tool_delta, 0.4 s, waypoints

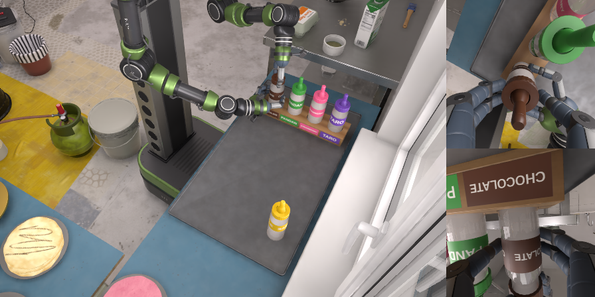R 200 1038 1065, 65 21 73, -75 0 66, 48, tips 0 -32 145, 12 33 146, -12 33 146. L 203 963 1070, 0 100 1, -5 1 -100, 45, tips 0 32 145, 12 -30 146, -12 -31 146. Base. Camera 1137, -1 79 61, 100 1 0

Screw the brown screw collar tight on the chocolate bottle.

R500500500500500500485t500522494i500480495m500481496 L500501500499500587485t500500499i500500501m500499500 B500500500
